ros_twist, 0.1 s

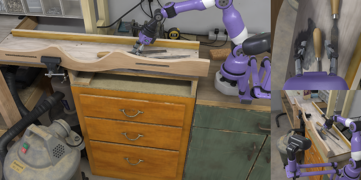R 443 22 45, 47 9 -88, 28 -96 5, 46. Camera 252 1018 734, 14 -73 -67, -99 -17 -3

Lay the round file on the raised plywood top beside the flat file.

twist: {linear: {x: -0.082, y: -0.006, z: 0.176}, angular: {x: 0.00, y: 0.00, z: 0.00}}
gripper: {position: 0.046}
